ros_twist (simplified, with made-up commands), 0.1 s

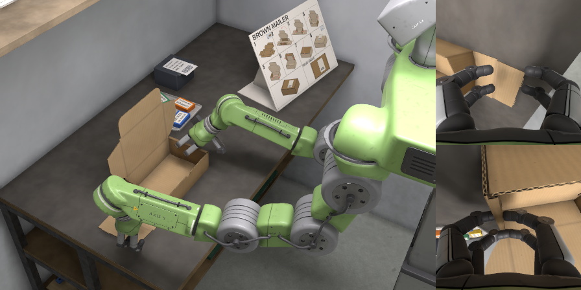R 676 -82 64, 62 12 -78, 0 99 16, 5, tips 19 -23 131, 18 -2 130, -18 6 132, -18 -4 132. L 596 258 53, 6 -36 -93, -17 91 -37, 46, tips 19 31 130, 18 -31 131, -18 -31 131, -18 31 131. Base. Camera -61 969 1202, 38 -65 -66, -86 -50 0

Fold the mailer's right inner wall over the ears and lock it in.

right_twist: {linear: {x: 0.152, y: 0.046, z: -0.011}, angular: {x: -0.01, y: -0.01, z: 0.28}}
right_gripper: {position: 0.000}
right_thumb: {thumb_x: 0.000, thumb_y: 0.000, thumb_z: 0.000}
right_index: {index_x: 0.000, index_y: 0.000, index_z: 0.000}
right_middle: {middle_x: 0.000, middle_y: 0.000, middle_z: 0.000}
right_ring: {ring_x: 0.000, ring_y: 0.000, ring_z: 0.000}
left_twist: {linear: {x: 0.059, y: 0.027, z: 0.006}, angular: {x: 0.02, y: 0.01, z: 0.23}}
left_gripper: {position: 0.046}
left_thumb: {thumb_x: 0.000, thumb_y: 0.000, thumb_z: 0.000}
left_index: {index_x: 0.000, index_y: 0.000, index_z: 0.000}
left_middle: {middle_x: 0.000, middle_y: 0.000, middle_z: 0.000}
left_ring: {ring_x: 0.000, ring_y: 0.000, ring_z: 0.000}
cmd_vel: {linear: {x: 0.000, y: 0.000}, angular: {z: 0.00}}
